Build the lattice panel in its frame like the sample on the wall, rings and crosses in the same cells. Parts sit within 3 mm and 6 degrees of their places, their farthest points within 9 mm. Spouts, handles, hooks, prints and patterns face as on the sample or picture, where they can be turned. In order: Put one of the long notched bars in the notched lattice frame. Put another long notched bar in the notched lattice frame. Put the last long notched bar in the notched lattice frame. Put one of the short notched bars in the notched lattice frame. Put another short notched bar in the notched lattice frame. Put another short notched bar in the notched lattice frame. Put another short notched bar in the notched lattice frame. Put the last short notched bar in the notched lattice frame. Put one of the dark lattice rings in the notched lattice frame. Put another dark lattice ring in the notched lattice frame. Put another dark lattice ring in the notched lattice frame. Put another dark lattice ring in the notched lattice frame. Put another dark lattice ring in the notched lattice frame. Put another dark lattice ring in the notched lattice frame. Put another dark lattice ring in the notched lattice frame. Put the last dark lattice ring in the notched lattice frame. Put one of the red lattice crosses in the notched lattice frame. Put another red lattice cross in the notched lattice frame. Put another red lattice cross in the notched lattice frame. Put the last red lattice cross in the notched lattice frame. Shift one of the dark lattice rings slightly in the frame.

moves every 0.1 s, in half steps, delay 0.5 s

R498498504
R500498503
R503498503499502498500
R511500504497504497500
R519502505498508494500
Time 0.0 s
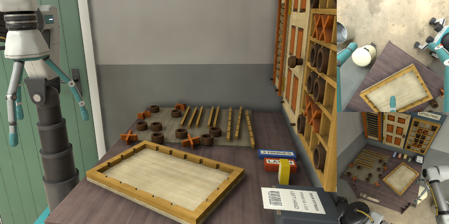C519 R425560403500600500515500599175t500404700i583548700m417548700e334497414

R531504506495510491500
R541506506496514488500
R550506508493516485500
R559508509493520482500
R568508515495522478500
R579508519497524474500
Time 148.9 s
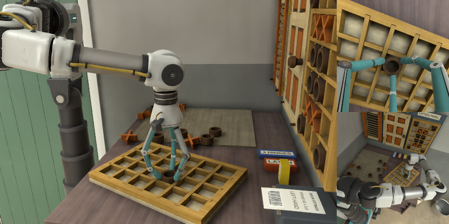C519 R495608424499600500431500573040t500473699i522512699m477514699e411514403

hold
Rt500508499i486493496m511492497
hold
Rt500506499i491495497m508494498
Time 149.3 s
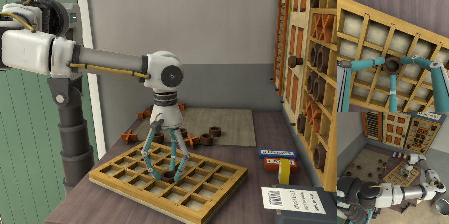C519 R495609424500600500432500573040t500473698i522512699m477514698e411514403

Rt500502499i498499499m503499499
Rt500500499i501500500m500501500
Rt500499499i502501500m499501500
Rt500498500i502501500m499501500
Rm499501500
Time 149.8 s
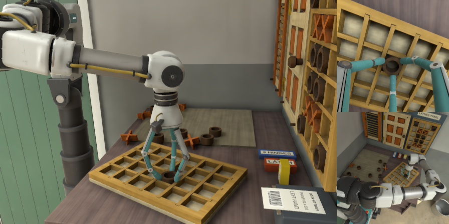C519 R495609424499600500431500573040t500473699i522513699m477513699e411514403

R498494501m499501500
R498480501
R498460507t500497500i504502500m497502500
R496436527t500495500i506503500m495502500
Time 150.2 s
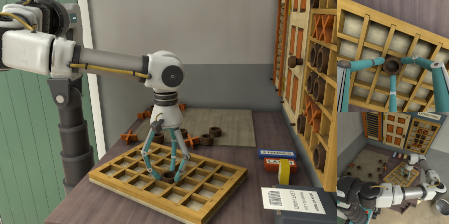C519 R495609424499600500431500573043t500471698i524513699m476514699e411514403

R491426553t500496501
R489436588t500497501m497501501
R486458614
R483478629
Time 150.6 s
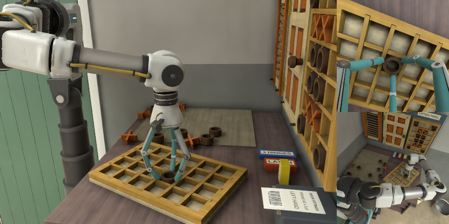C519 R495608424499600500432500573046t500470699i525514699m475515699e411514403

R482490635i500501501
R481496636e551504516
R482498637e559504519
R482498637e566506524
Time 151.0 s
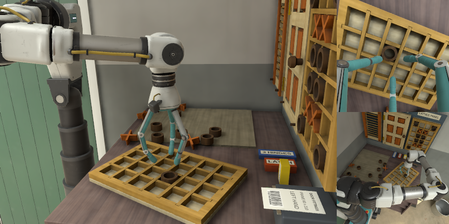C519 R494597432500600500432500573057t500465699i531517699m470517699e411512402

R481498636500502500500e575508532
R482498635
R482498635
R482498635
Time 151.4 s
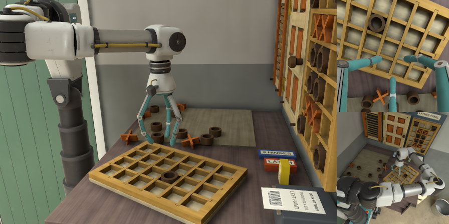C519 R491594455500600499432500573058t500465699i531518700m469518700e419513405

R481498636
R481498636
R481502633
R484510623e577516577
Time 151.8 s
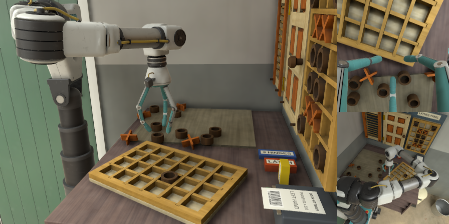C519 R488594479500600499432501573058t500464699i531518700m469518700e433514411

R485520609
R489530578
R491532546
R495522519
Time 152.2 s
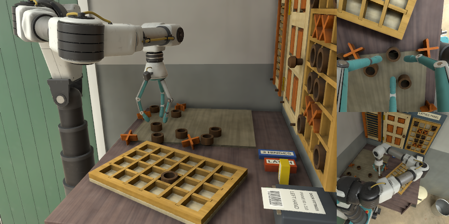C519 R485595503500600499432500574058t500464699i531518700m469518700e451517423

hold
hold
hold
R498510501
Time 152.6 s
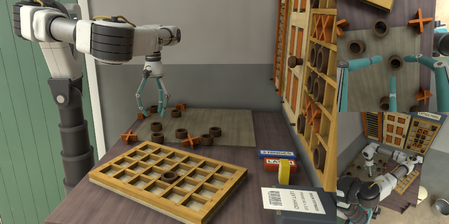C519 R483598522500600499432500573058t500465699i531518700m469518700e464520437

R497524503502502499500
R497534503
R498536501
R498532501
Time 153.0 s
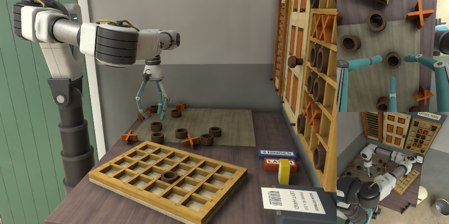C519 R483601525500600499432500574058t500464699i531518700m469518700e465522439

R498526501
R497514503
hold
hold
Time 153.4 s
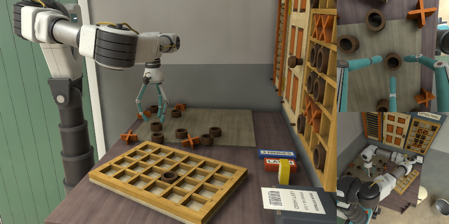C519 R483604525500600500433500574058t500464699i531518700m469518700e464524438

Rt500503500i497498500m503498500
Rt500508500i492495500m508496500
Rt500501500i498498500m502499500
Rt500506499i492495498m508496498
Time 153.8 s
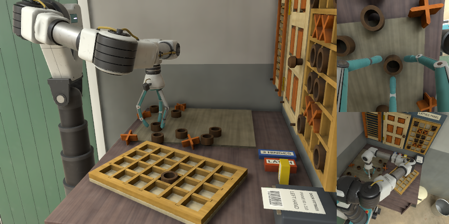C519 R483610524500600500433500574058t500464699i531518700m469518700e464527438

Rt500502500i497499500m502499500
Rt500505500i496498500m504498500
Rt500501500i498499500m502499500
Rt500505498i492495497m508495497
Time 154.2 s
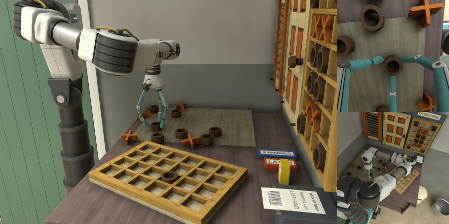C519 R482610524500600500433500574047t500470700i526515700m474515700e464527438

Rt500509498i487492496m513492496
Rt500510498i487492496m513492496
R500496503
R500482503
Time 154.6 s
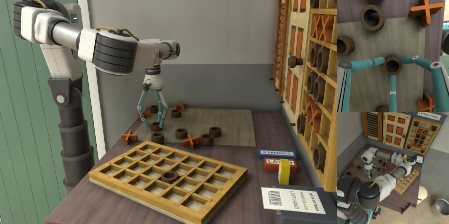C519 R483610524500600500433500574043t500472700i523514700m476514700e464527438

R498462501
R501434494
R502414480
R511412450e471446454
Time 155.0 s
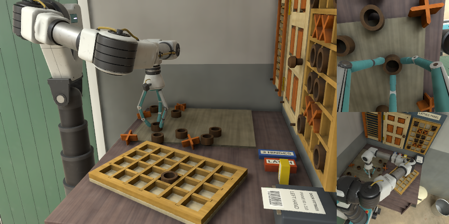C519 R483610524500600500433500574040t500472699i522513699m478513699e464527438

R517424419
R523450392
R526472379500498500500
R527490373
